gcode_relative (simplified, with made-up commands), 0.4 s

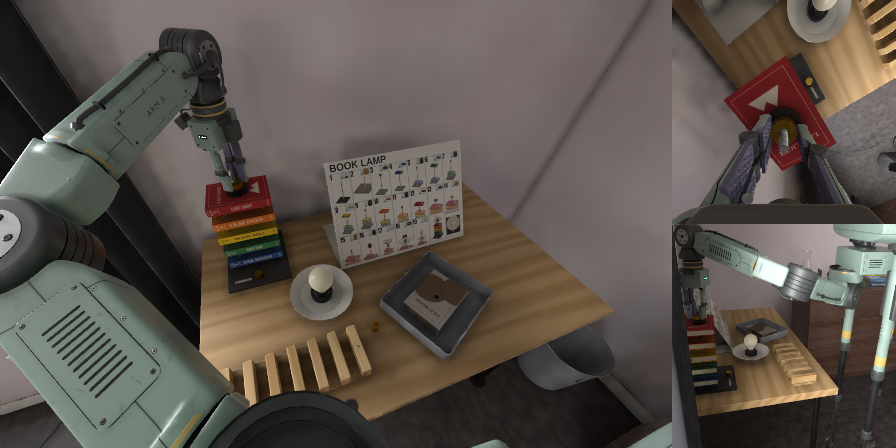R 789 29 278, 0 0 -100, -82 57 0, 31. Base. Head -20 44. Camera 234 -27 622, 68 -24 -70, -33 -94 0

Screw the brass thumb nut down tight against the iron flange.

G91 G1 X1.0 Y0.1 Z-0.2 A0.4 B-0.2 C-47.6 S24.9
M100 (base) 0.3 0.2 0.0
